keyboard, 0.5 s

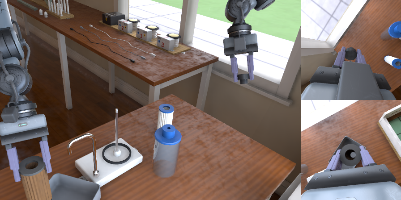R -237 472 430, 25 82 -51, -90 0 -44, 54. L 307 353 731, 15 85 -50, -90 33 28, 34. Base. Camera 1470, 3 53 85, 100 -6 0

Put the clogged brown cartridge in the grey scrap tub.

R> f16 x10 L> x33
